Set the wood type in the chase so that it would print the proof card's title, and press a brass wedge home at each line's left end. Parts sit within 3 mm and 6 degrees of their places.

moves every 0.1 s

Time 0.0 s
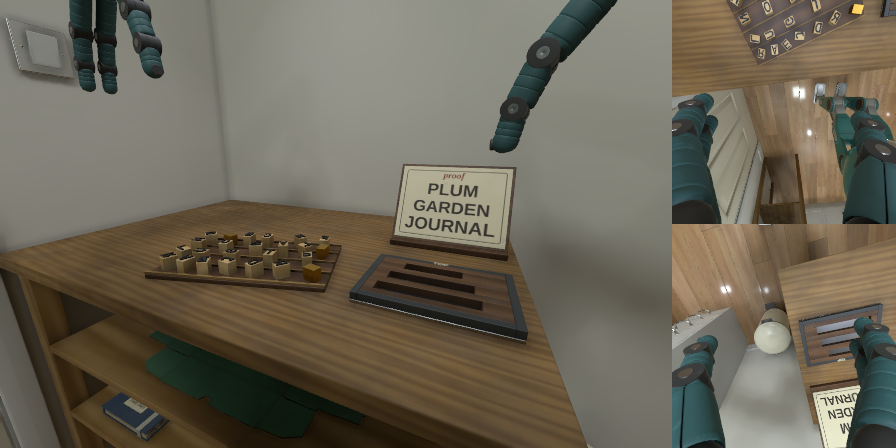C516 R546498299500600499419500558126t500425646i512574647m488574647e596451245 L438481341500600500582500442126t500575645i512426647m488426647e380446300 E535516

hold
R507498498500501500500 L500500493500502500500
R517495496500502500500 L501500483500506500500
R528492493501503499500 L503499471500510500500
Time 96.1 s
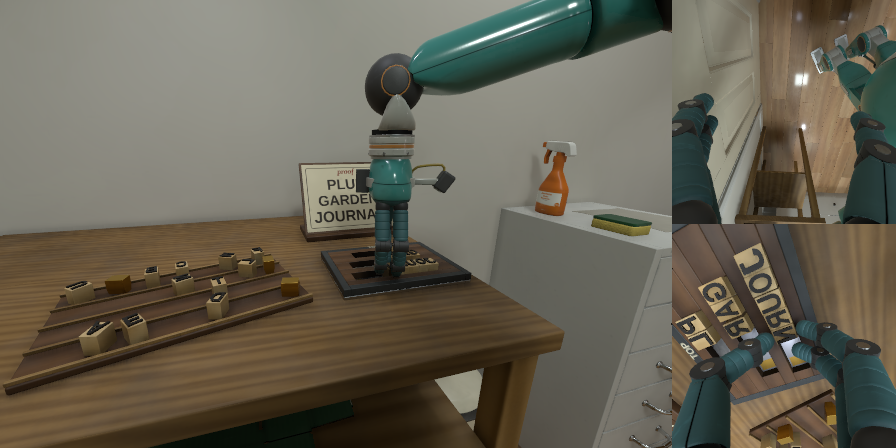C516 R517542350502600498493498400020t500481646i512520647m488516645e586460335 L423481184500600500596500527126t500575645i512426647m488426647e416451115 E454516

Rt500496500i500501500
hold
Rt500498500
Rt500499500
R500496500t500501500
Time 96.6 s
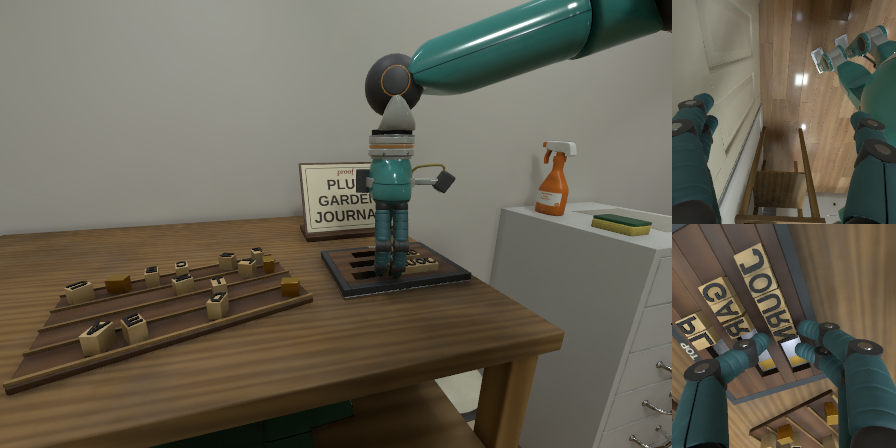C516 R517541350502600498493498400025t500477646i512522647m488518646e586460335 L423481184500600500596500527126t500575645i512426647m488426647e416451115 E454516

R499487500t500501500
R495480498500501500500m500501501
R489478495m500502501
R479482490500502500500m500502501e487503507
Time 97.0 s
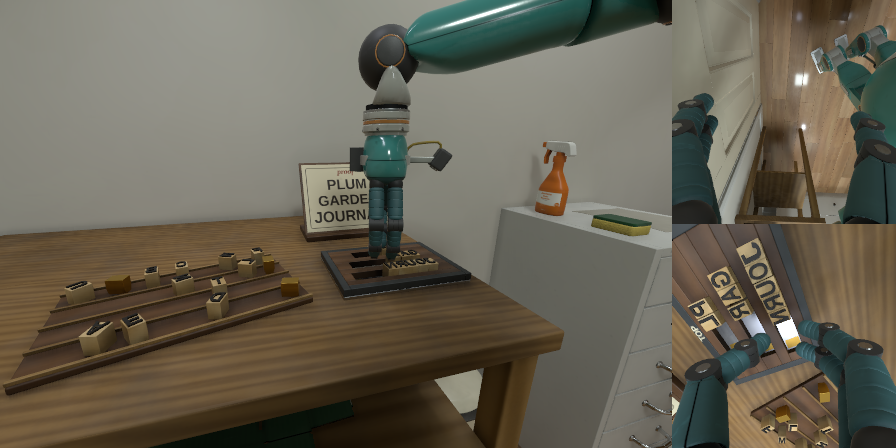C516 R514533348502600498491498400025t500478646i512522647m488519646e585459336 L423481184500600500596500527126t500575645i512426647m488426647e416451116 E454516

R467488485501504500500m500502500
R457493481501506500500
R451496479500507500500m500501500
R448496478500509501500
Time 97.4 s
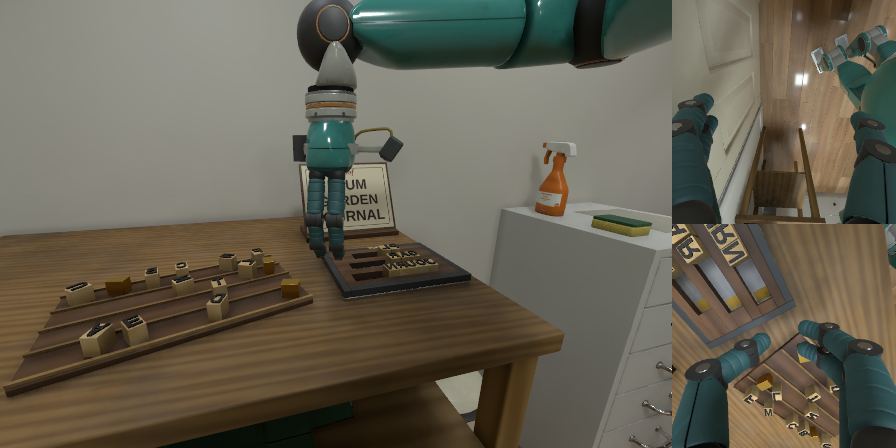C516 R495531340501600499482499402026t500478646i512522647m488521646e571467342 L423481184500600500596500527126t500575645i512426647m488426647e417451115 E454516

R448497477501510501500
R449498477501509501500
R449499477500507500500
R455502480500506500500e451510500
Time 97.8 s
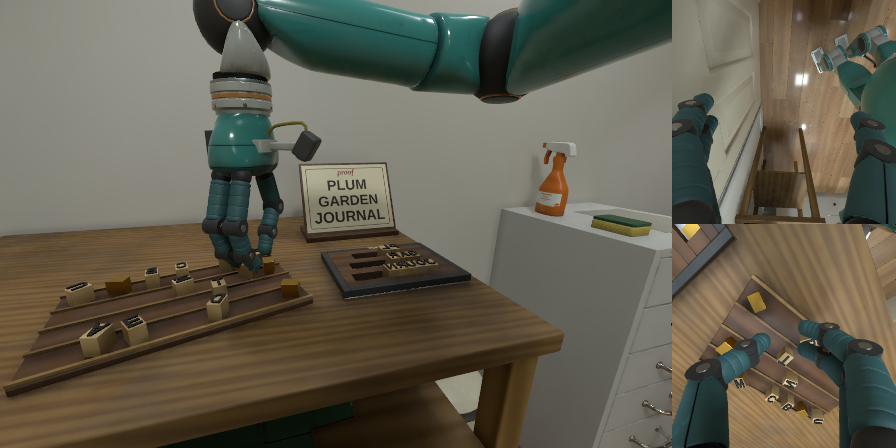C516 R473530330501600499470500405026t500478646i512522647m488521646e548476346 L423481184499600500596501527126t500575645i512426647m488426647e417451115 E454516

R465505484e463507498
R477510489500502501500e478507498
R488514494e488509498
R495511498
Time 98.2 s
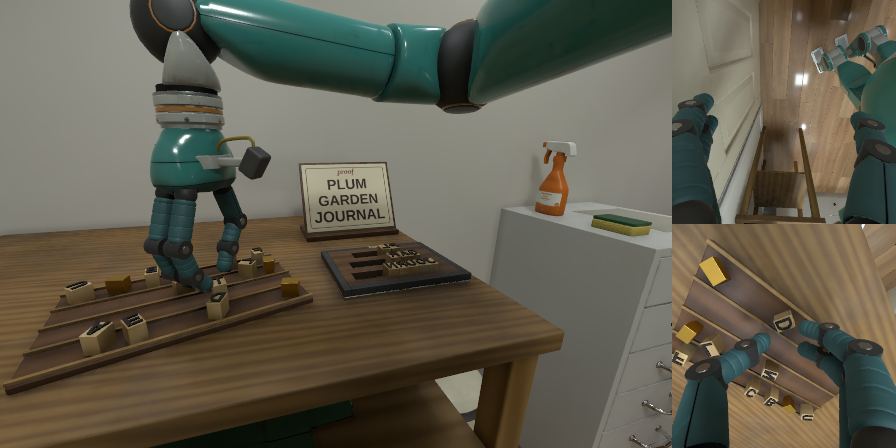C516 R464534326501600500467500406026t500478646i512522647m488521646e536479345 L423481184500600500596500527126t500575645i512426647m488426647e416451115 E454516

R499506499
R500502500
hold
hold
R500505501
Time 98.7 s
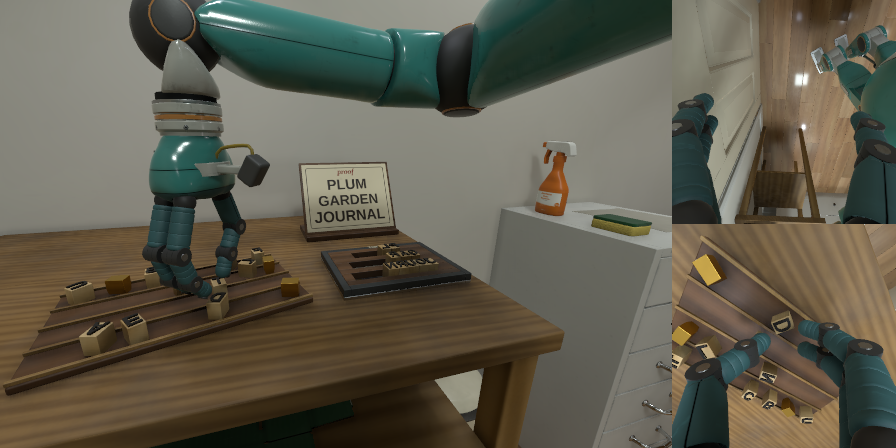C516 R464535326500600500467500406026t500478646i512522647m488521646e535480345 L423481184500600500596500527126t500575645i512426647m488426647e417451115 E454516

R500509501500501499500
R500511501
R500511501
R500510500
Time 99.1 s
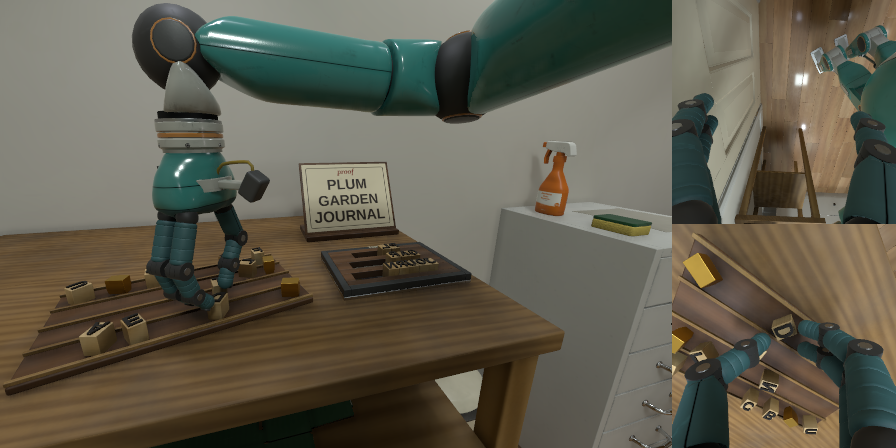C516 R464540326501600500466500406026t500478646i512522647m488521646e535482344 L423481184500600500596500527126t500575645i512426647m488426647e417451115 E454516

R500507500
R500504500
hold
hold
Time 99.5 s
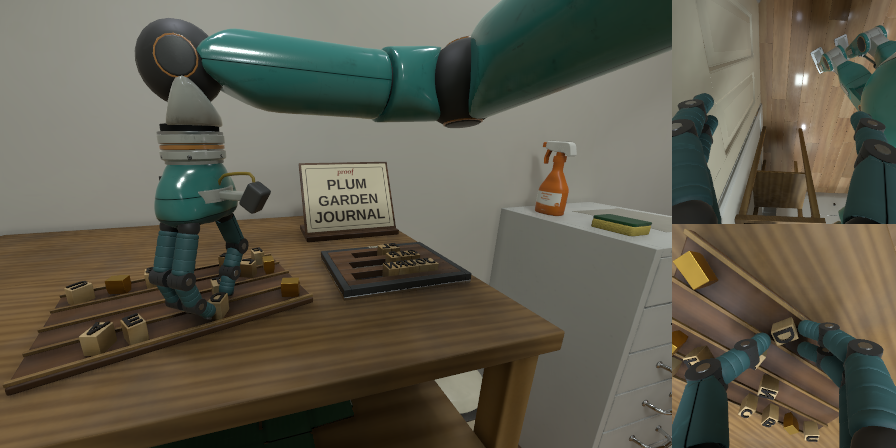C516 R464542326501600500466500406026t500478646i512522647m488521646e535483344 L423481184500600500596500527126t500575645i512426647m488426647e417451115 E454516

hold
Rt500505500i500494499m500496500
hold
Rt500505500i500494500m500495500
Rt500501500i500499500m500499500
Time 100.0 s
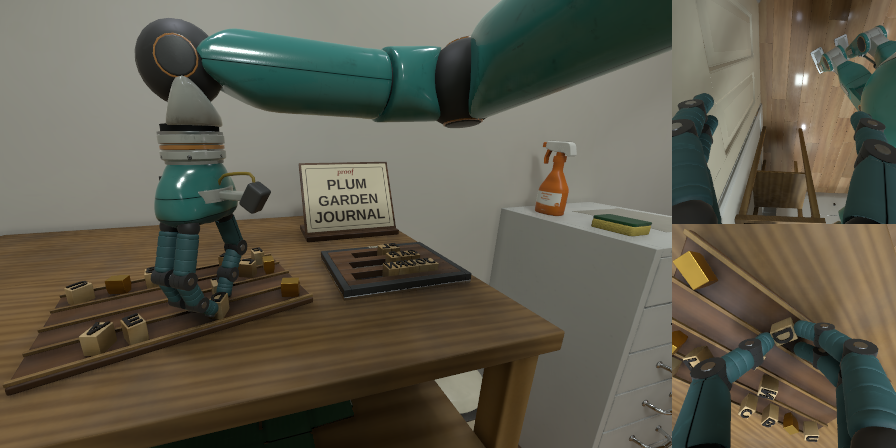C516 R464542326501600500466500406018t500482646i512517647m488517646e535483344 L423481184500600500596500527126t500575645i512426647m488426647e417451115 E454516

Rt500504498i500497499m500498499
hold
Rt500505498i500495498m500497499
Rt500504499m500498500
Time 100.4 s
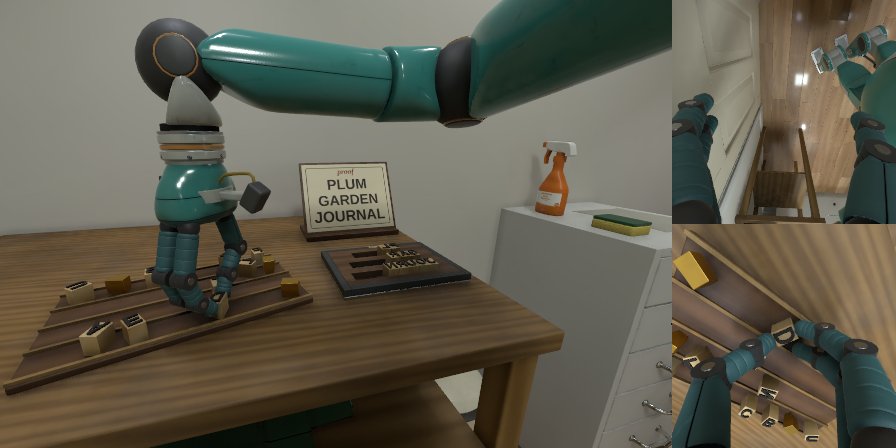C516 R464542326501600500466500406015t500484645i512517647m488515645e535483344 L423481184500600500596500527126t500575645i512426647m488426647e416451115 E454516

R500495500
R501486500
R504479502500499500500
R510477506
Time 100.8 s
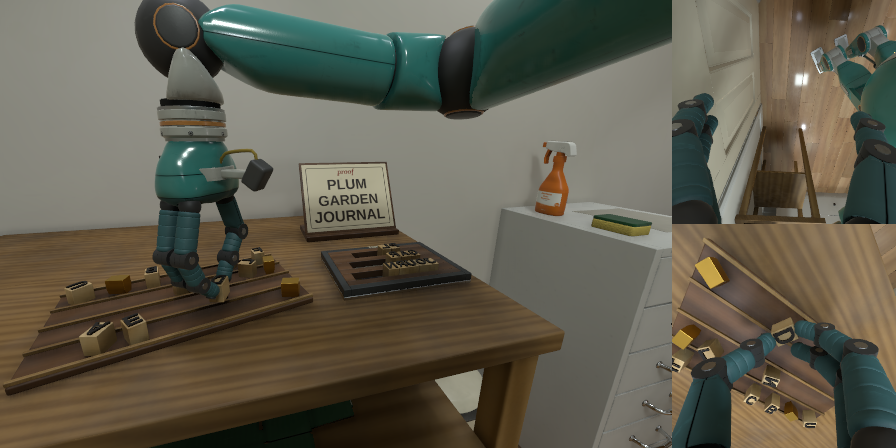C516 R465535327501600500467500406015t500484645i512517647m488514646e536481345 L423481184500600500596500527126t500575645i512426647m488426647e417451115 E454516

R519481513498498500500
R530489520497496500500
R540496526496494499500
R546498530495493499500
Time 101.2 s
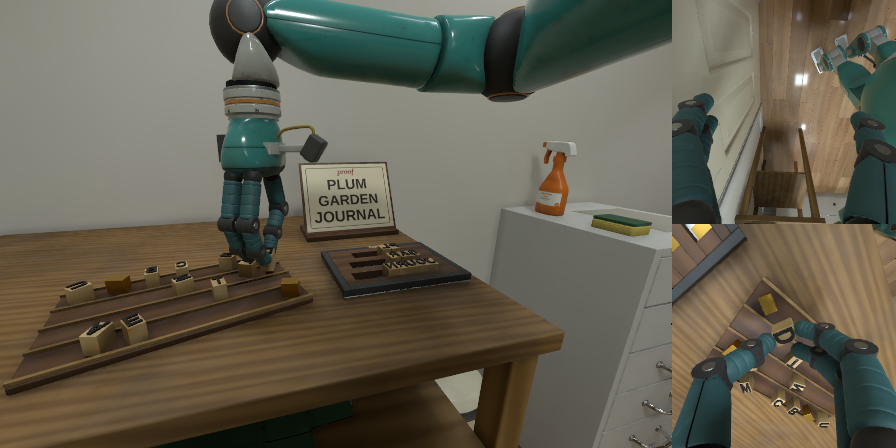C516 R479531336502600495474495404015t500484645i512517647m488514646e550476346 L423481184500600500596500527126t500575645i512426647m488426647e417451115 E454516

R548499532494491498500
R549500533493490498500e543483493
R549502533493491499500e539482491
R549503532494492499500
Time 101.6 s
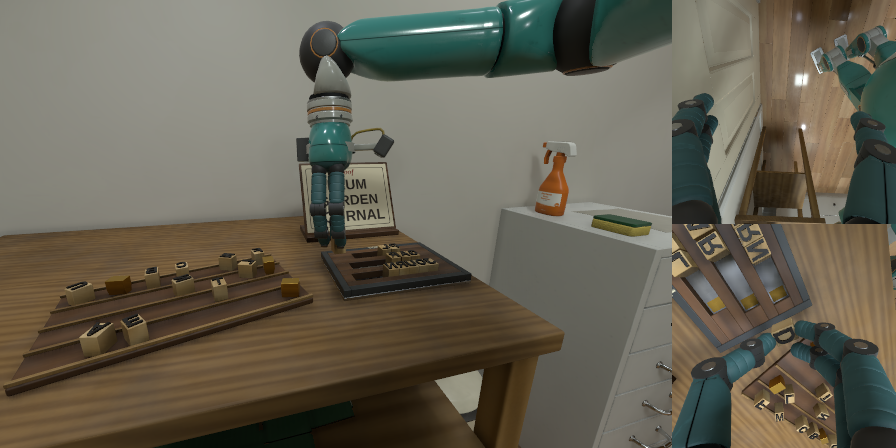C516 R501531350504599485486486402015t500484645i512517647m488514646e569469343 L423481184500600500596500527126t500575645i512426647m488426647e417451115 E454516

R544504528496494500500
R536506523497496500500
R524510516498497500500
R513515509
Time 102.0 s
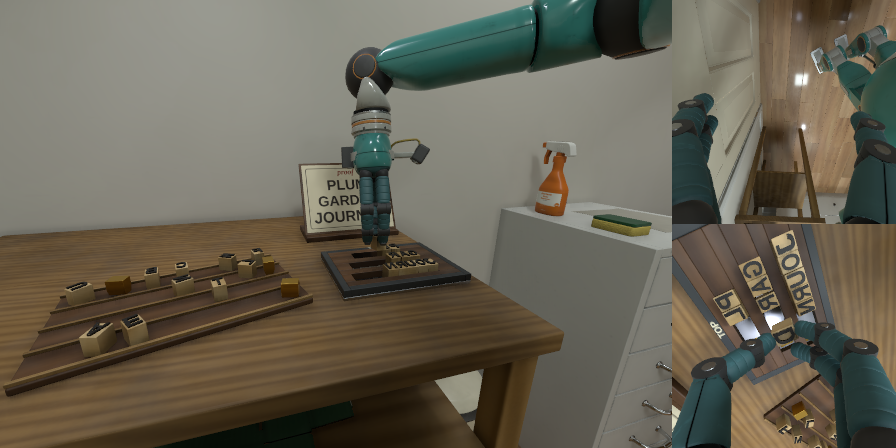C516 R514534359505598481492481402015t500484645i512517647m488514646e578466340 L423481184500600500596500527126t500575645i512426647m488426647e417451115 E454516

R506513504500499499500
R501507501
hold
R500500500
hold
